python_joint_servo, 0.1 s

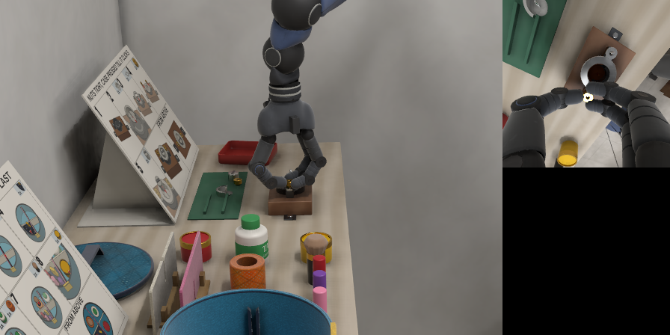R joints 127 41 -131 112 -67 20 -56, 721 -287 853, 0 0 -100, -86 -51 0, 2, tips 0 -15 158, 15 9 160, -15 10 160. Torso joints 504. Base. Camera 495 1182 1459, 19 -92 -36, -98 -18 -5
arm.servo_j([2.218, 0.713, -2.286, 1.947, -1.164, 0.344, -0.979])
arm.gripper.move(0.002)
arm.move_thumb(0.000, -0.015, 0.158)
arm.move_index(0.015, 0.009, 0.160)
arm.move_middle(-0.015, 0.010, 0.160)
torso.move(0.504)
base.move(0.000, 0.000, 0.000)

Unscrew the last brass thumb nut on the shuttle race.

arm.servo_j([2.240, 0.699, -2.322, 1.952, -1.133, 0.353, -1.388])
arm.gripper.move(0.000)
arm.move_thumb(0.000, -0.009, 0.155)
arm.move_index(0.015, 0.004, 0.157)
arm.move_middle(-0.015, 0.004, 0.158)
